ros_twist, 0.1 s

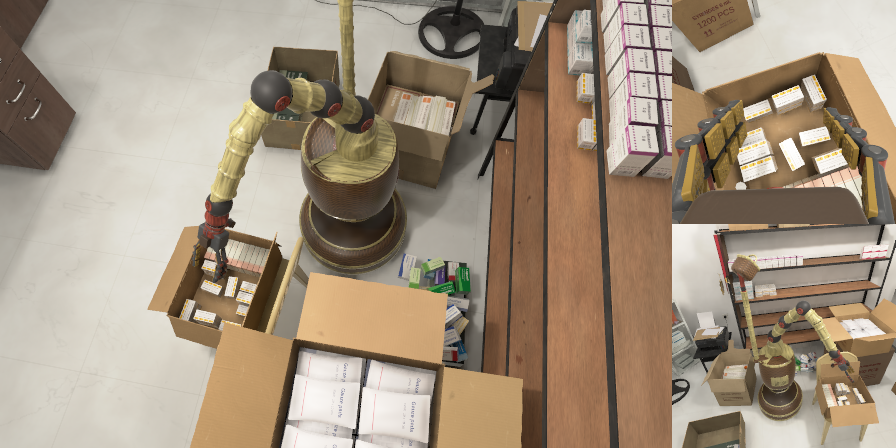R -399 -576 776, -23 -55 -80, -92 39 -1, 87. Base. Camera 212 -1007 2323, -12 39 -91, 98 18 -5

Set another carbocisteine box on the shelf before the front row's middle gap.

twist: {linear: {x: -0.120, y: 0.023, z: -0.279}, angular: {x: 0.11, y: -0.15, z: 0.17}}
gripper: {position: 0.087}
cmd_vel: {linear: {x: 0.000, y: 0.000}, angular: {z: 0.00}}
